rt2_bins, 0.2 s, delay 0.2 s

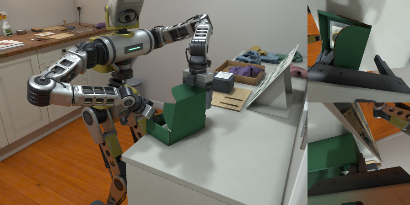R 329 -95 47, 9 70 -71, -99 13 0, 3. L 488 -36 160, 6 -1 -100, 99 -14 6, 100. Base. Camera 976 -843 597, -60 68 -43, 75 66 1

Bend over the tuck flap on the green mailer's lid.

0 128 128 128 128 128 128 255 128 128 118 128 121 128 24 128 128 128
